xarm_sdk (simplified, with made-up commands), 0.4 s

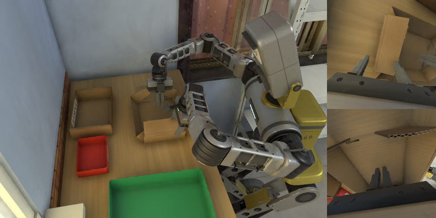R 455 -235 51, 1 34 -94, -98 -16 -7, 8. L 391 -54 96, 28 -14 -95, 15 -97 18, 68. Base. Camera 453 740 940, -1 -73 -69, -100 2 -1
right.set_servo_cartesian([455.4, -234.8, 51.0, -175.7, 19.4, -79.3])
right.set_gripper_position(63)
left.set_servo_cartesian([391.4, -53.7, 96.1, 169.1, -14.4, 11.3])
left.set_gripper_position(529)
base.move(0.0, 0.0, 0.0)

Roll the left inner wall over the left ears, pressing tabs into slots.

right.set_servo_cartesian([471.6, -290.4, 101.3, -178.6, 6.7, -81.0])
right.set_gripper_position(683)
left.set_servo_cartesian([391.9, -51.8, 92.6, 169.8, -14.4, 11.2])
left.set_gripper_position(526)
base.move(-0.1, -0.2, 0.0)
